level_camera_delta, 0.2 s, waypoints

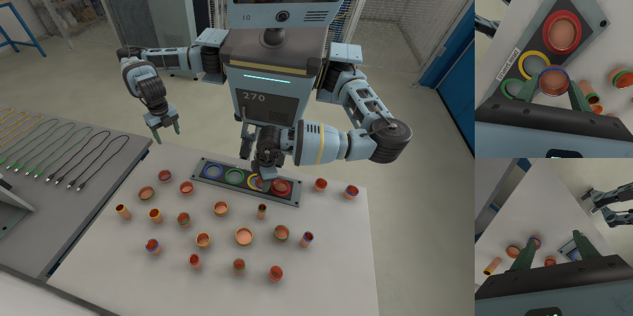R -277 579 622, 0 100 0, 74 -1 68, 72. L 90 645 447, -1 100 0, 20 0 -98, 57. Base. Camera 727, 0 75 66, 100 0 0

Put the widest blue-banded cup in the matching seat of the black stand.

R500499499500499500500 L410500550500500500490 B500500500
